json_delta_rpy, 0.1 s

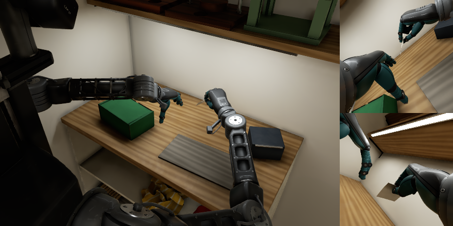R 759 -187 164, 65 50 -56, 45 34 83, 0, tips 16 43 124, 18 53 125, 6 45 63, -10 43 56. L 662 -68 135, 20 0 -98, -94 29 -19, 96, tips 15 13 123, 22 -106 124, 5 -106 126, -12 -107 122. Base. Camera -149 -402 778, 74 31 -60, 39 -92 0

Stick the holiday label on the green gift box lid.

{"base": {"forward": -0.3, "left": 0.2, "turn_left": 3.1}}
